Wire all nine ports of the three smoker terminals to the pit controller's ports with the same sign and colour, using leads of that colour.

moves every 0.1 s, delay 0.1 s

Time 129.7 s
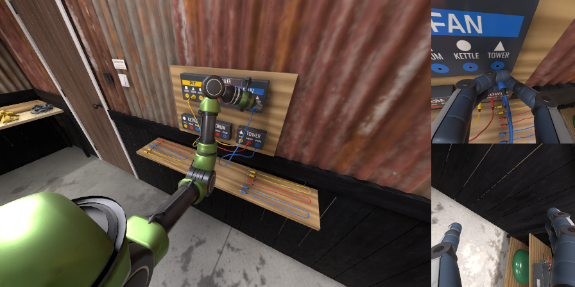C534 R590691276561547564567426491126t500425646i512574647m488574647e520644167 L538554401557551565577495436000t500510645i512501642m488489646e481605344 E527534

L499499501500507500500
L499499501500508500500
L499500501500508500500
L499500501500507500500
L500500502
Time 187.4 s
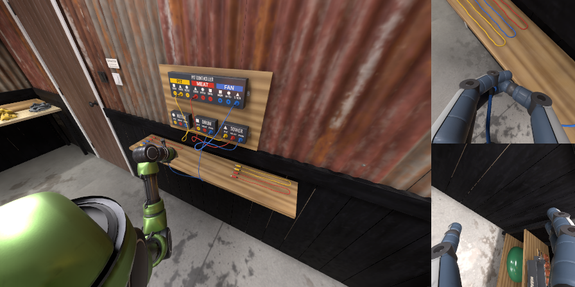C534 R590691277561547564566426491126t500425646i512574647m488574647e521644168 L430632406476576561592499538000t500498640i512505642m488497644e443650306 E527534

L512524550497480514500
L521514555498481515500
L526510556498481515500
L527507556499481515500m500521487
L526508552499482514500
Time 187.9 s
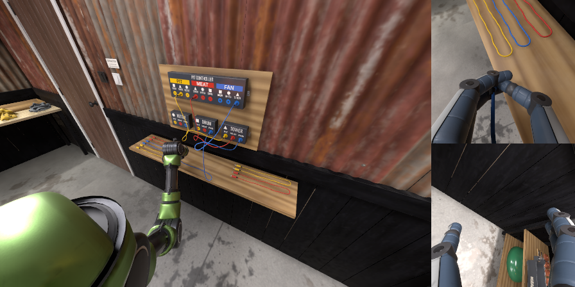C534 R590691277561547564566426491126t500425646i512574647m488574647e521644167 L434643427445571544576520562000t500498640i512505642m488498644e453642319 E527534

L521514540500487511500
L515521526500492507500
L508525513
L504523505501499501500
L502516500t500482488i500514492m500518490
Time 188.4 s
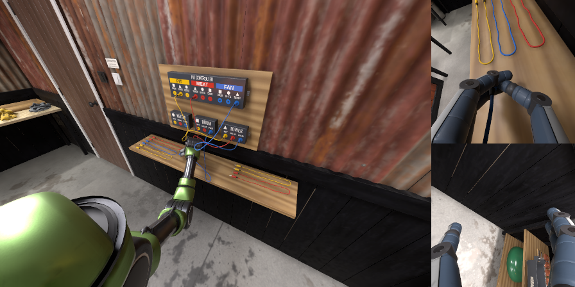C534 R590691276561547564566426491126t500425646i512574647m488574647e520644167 L440651441430563533562530573000t500498640i512505642m488498644e459635327 E527534

L501508499t500487492i500510495m500514493
hold
hold
Lt500486491
hold
